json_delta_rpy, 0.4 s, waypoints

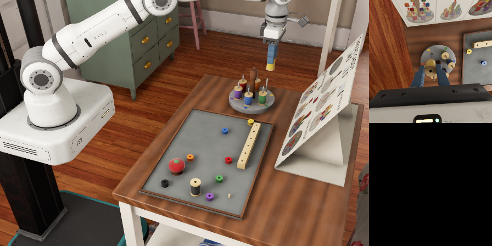R 652 424 949, -1 0 -100, -6 -100 0, 27. Base. Camera 842 -811 1595, -31 74 -60, 93 36 -3

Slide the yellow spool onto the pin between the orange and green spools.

{"arm": {"position": {"x": -6.6, "y": -0.7, "z": -53.5}, "grip": 0.19}}
